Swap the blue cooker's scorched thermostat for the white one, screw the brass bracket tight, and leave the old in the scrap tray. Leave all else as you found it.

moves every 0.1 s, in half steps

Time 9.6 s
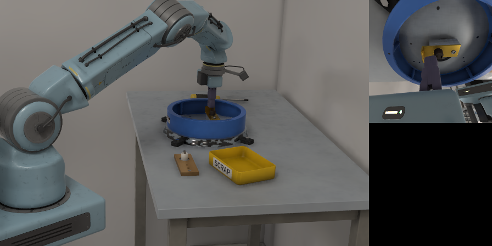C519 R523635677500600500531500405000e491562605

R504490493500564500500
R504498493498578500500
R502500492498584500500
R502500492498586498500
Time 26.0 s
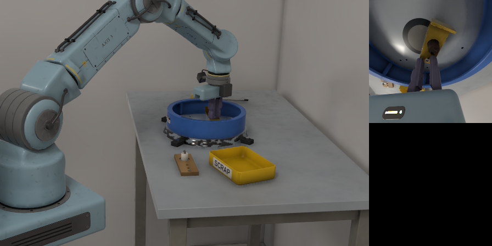C519 R527640666500600500582500557013e472554617

R503500495500618500500
R502500492500616498500
R500500492498618498500e476506520
R497500495498612500500
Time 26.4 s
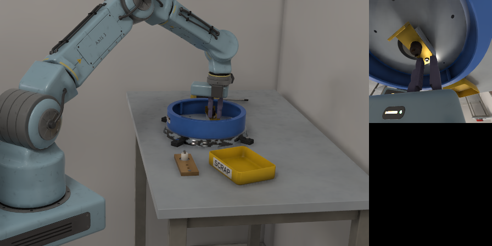C519 R527640665500600500599500483013e467556622

R496500497500600498500
R496500499500566498500
R498500498500528500500
R500500498
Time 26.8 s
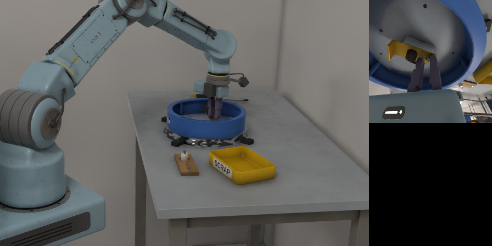C519 R526640664500600500570500429013e463558625

hold
hold
hold
R500500500500500500487
hold
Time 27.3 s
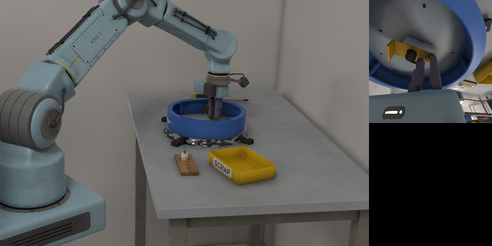C519 R526640664500600500570500429009e463557625

hold
hold
hold
hold
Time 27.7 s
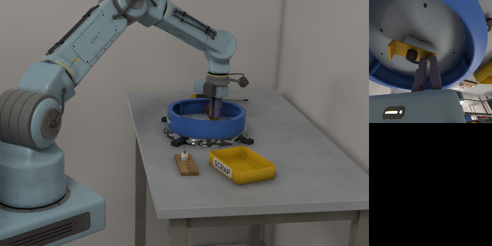C519 R526640665500600500570500429007e463557625

R502502498500494500500
R502502500500476500500
R502502500500450500500
R502502502500418500500
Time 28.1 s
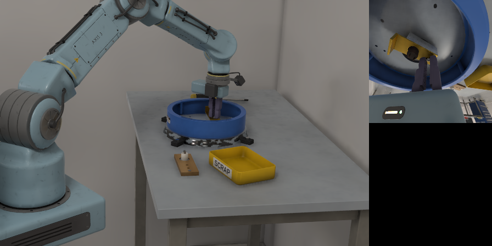C519 R526640665500600500587500450007e464557624

R502502502500392500500
R501502504500384502500
R499502504500382502500
R499502504502382502500
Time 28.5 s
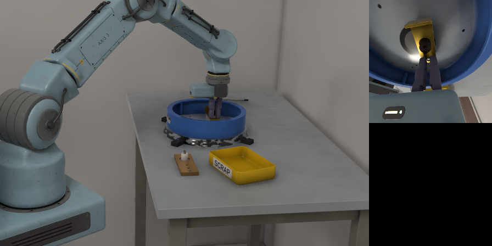C519 R526640666500600499597500523007e469554619

R497502504502382502500
R497502504500382502500
R498502502500380502500
R496502501502382502500
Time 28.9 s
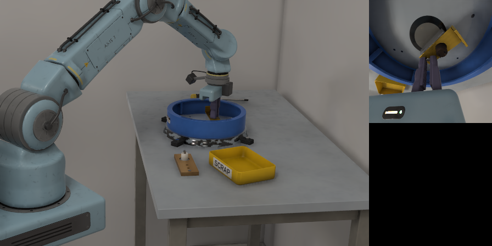C519 R526640666500600500533500594007e475553614

R496502501502384502500
R496502499500384502500
R496502499500386500500
R496502499502388500500
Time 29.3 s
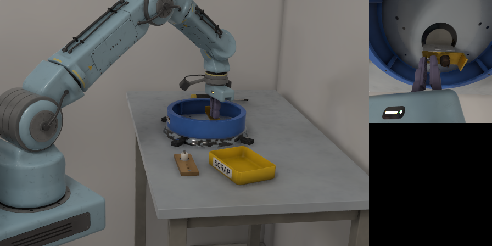C519 R525639666500600499449501586007e480553610

R496502497502388502500
R496502497502388502500e528504473
R498502498502388502500
R499502496502390502500
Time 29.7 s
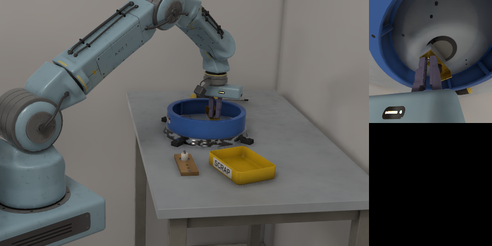C519 R524639666500600499402500519007e486553604

R499502496502392502500
R501502496502392502500
R501502496502394502500
R500502498502394500500
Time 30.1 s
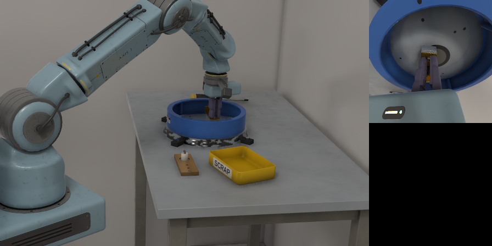C519 R525639665500600499413500451007e490554600

R502502498502392500500
R502500498502392502500
R502500498502396502500
R502500500502398502500
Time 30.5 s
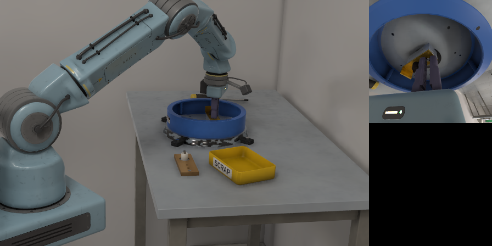C519 R525639664501600500484500401007e494556597

R502500500502402502500
R502500500502410502500
R502500500500444502500
hold
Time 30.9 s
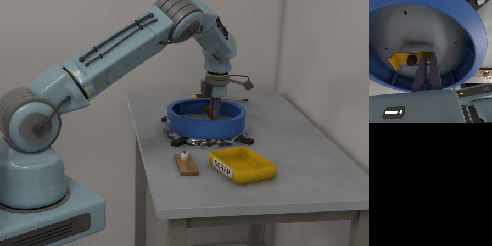C519 R526639664500600499536499407007e496558595

R500500500500498500500
hold
hold
R498500498500520500510
R499502496500542500505
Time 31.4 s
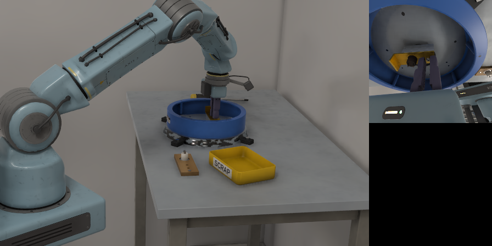C519 R526640664500600499526499403014e496558595

R497500495500570500500
R496500499500592498500e477480514
R494500501498602498500
R493500503498606498500
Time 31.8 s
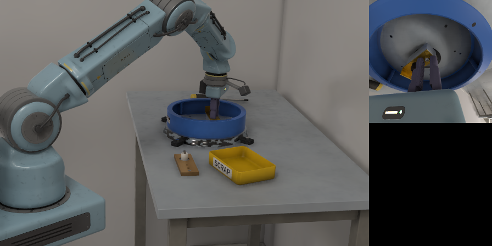C519 R525640664500600500460500408012e492555598

R495500503498608500500
R495500505500608500500
R497500505498608498500
R497500505498610498500
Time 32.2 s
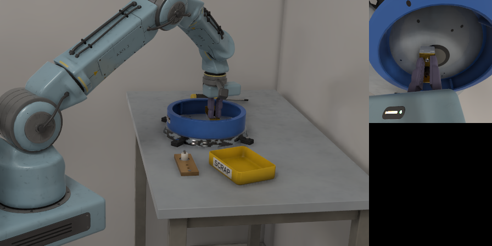C519 R524640665500600500406500467012e487553602

R499500506498612498500
R501500504498614500500
R503500507498612500500
R503500507498612498500
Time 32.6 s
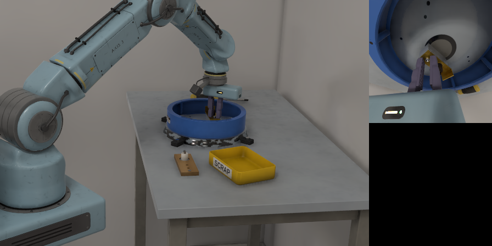C519 R524640666500600499413500549012e482552607

R503500505498610498500
R505500505500614498500
R505502503500616498500
R506500501498618500500
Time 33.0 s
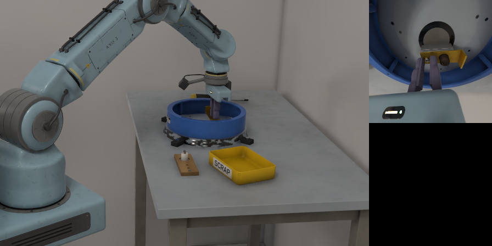C519 R525640667500600500480500598012e477553612

R506500499498618500500
R508502500498620500500
R507500497500618498500
R505500497500616498500e482504517
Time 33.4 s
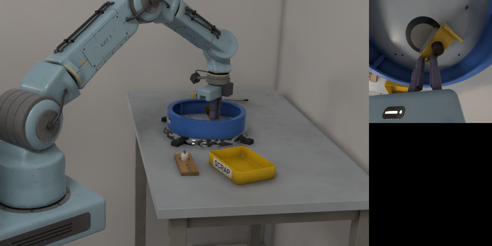C519 R526640667500600500564500577012e472555618

R503500495498616498500
R505500493498618500500
R501500494500618500500
R501500494500618498500
